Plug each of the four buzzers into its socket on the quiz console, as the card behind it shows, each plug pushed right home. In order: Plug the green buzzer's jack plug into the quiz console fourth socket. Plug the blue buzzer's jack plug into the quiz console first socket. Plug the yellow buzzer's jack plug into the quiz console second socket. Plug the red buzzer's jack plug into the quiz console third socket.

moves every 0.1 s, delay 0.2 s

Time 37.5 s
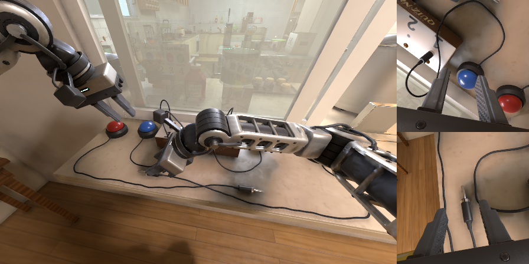C540 R465579309429570511516500599043e575555304 L448552330524592531405530486034e382531273 E497540

R499502501500501500484
R497506501
R494512501500500500500
R491518502e494508499
R490521503e493508499
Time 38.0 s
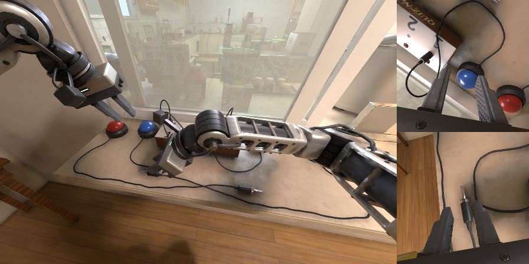C540 R464580309429570512517500599027e574556304 L448552330524592531405530486034e382531273 E497540

R492520502
R495516501
R497509500
R499504500
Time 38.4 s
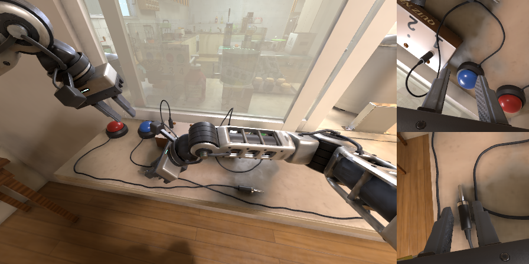C540 R461589310429570512516500599027e571560303 L448552330524592531405530486034e382531273 E497540

hold
hold
R500500500500500500473
hold
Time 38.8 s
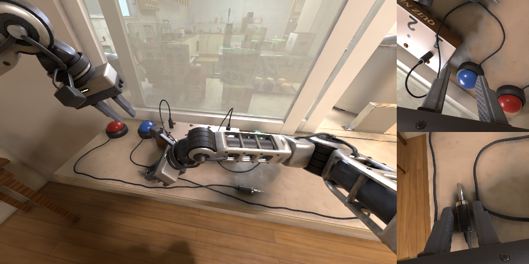C540 R460591310429570512516500599027e571561303 L448552330524592531405530486034e382531273 E497540

hold
hold
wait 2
R502494501502498498500
R504487503505495496500
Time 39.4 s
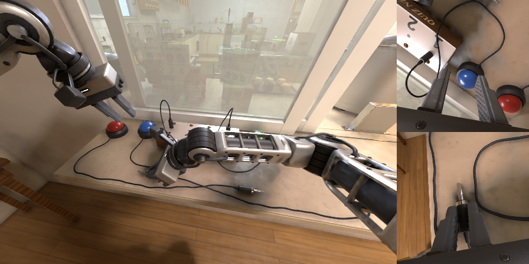C540 R460591310429570512516500599015e571561303 L448552330524592531405530486034e382531273 E497540

R507478505509489493500
R510472507513485489500
R513469510515483487500
R514470511516482486500
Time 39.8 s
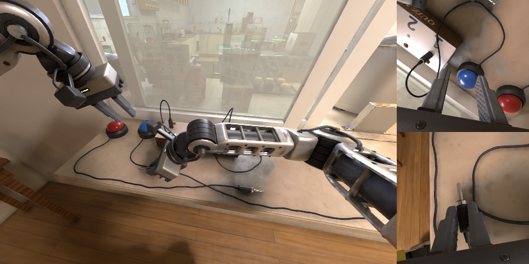C540 R463584311434574511505489599015e570551307 L448552330524592531405530486034e382531273 E497540

R516472513517481486500
R517474514517481486500
R518476514516481486500
R518478515517481486500
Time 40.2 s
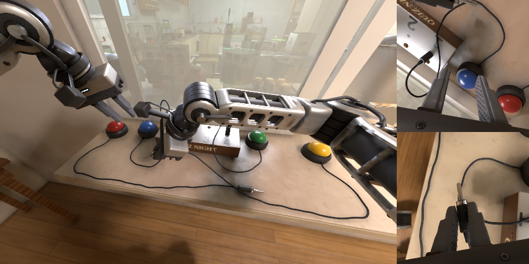C540 R469571316446583514474468591015e570536309 L448552330524592531405530486034e382531273 E497540

R518481516517481486500
R519483516517481485500
R519485516517481485500
R518487516517481486500
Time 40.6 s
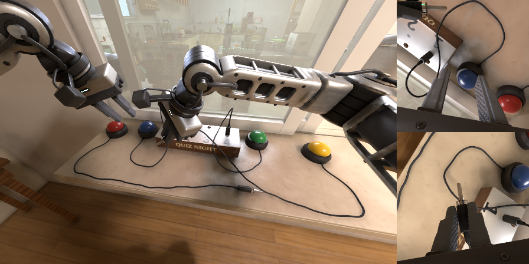C540 R477562323459588522443456570015e570525309 L448552330524592531405530486034e382531273 E497540

R517490517517481486500
R516492517517482486500
R514495516517482486500
R513497515517481486500
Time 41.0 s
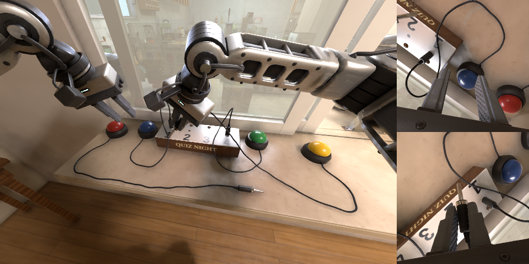C540 R484557330470589535418457539015e572519307 L448552330524592531405530486034e382531273 E497540

R512500515516481485500
R509503514516481486500
R506507513517481486500
R504509513517481486500
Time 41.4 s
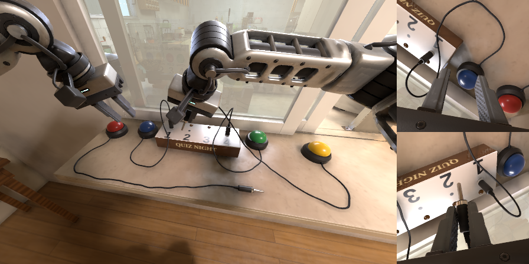C540 R490556337477584549404471505015e575517306 L448552330524592531405530486034e382531273 E497540

R502512514515483487500
R499515514513486489500
R498514511509490493500
R498511508505494496500
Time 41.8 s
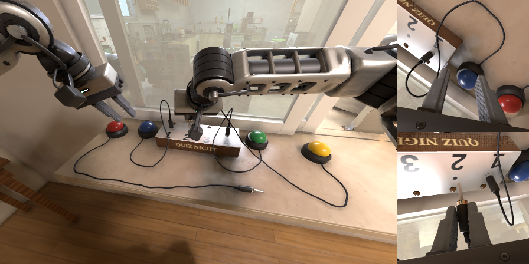C540 R491561343478575562404492474015e575517306 L448552330524592531405530486034e382531273 E497540

hold
R500502501501499499500
hold
hold
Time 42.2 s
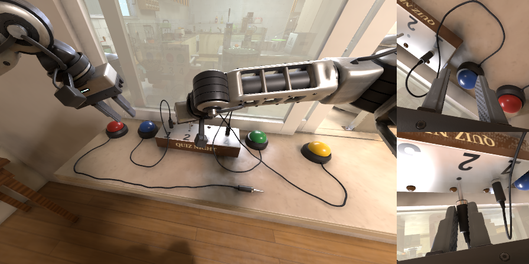C540 R490565345477572565406500466015e575519306 L448552330524592531405530486034e382531273 E497540

R498503504
R496507508
R496511506501500500500
R498512502
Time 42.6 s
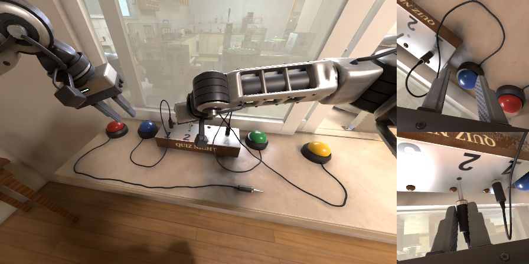C540 R490566347477572565406500466015e574520307 L448552330524592531405530486034e382531273 E497540

R500514500 L500500500
R500516500
R500517500
R500519500
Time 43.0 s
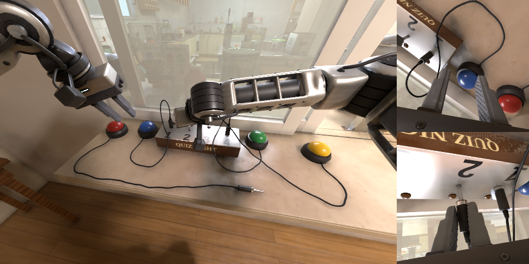C540 R489571348477571566406500466015e573523308 L448552330524592531405530486034e382531273 E497540

R500519500
R500521500
R500516500497500500500
R500510500
